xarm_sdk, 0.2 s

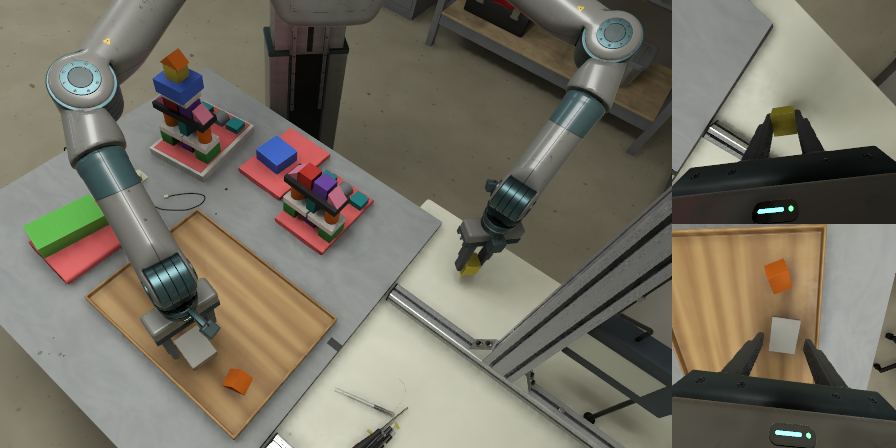R 712 -377 65, 1 0 -100, 49 -87 0, 75. L 632 272 67, 1 0 -100, 5 100 0, 38. Base. Camera 1087 -263 1015, -53 21 -82, 21 97 11
right.set_servo_cartesian([711.5, -376.7, 65.0, 179.7, -0.2, 29.4])
right.set_gripper_position(495)
left.set_servo_cartesian([631.6, 271.6, 66.5, 179.7, 0.3, 177.2])
left.set_gripper_position(250)
base.move(0.0, 0.0, 0.0)

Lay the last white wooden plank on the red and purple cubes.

right.set_servo_cartesian([710.6, -377.4, 45.3, 180.2, 0.1, 29.4])
left.set_servo_cartesian([631.6, 271.7, 66.6, 179.7, 0.3, 177.2])
left.set_gripper_position(0)
base.move(0.1, 0.0, 0.0)
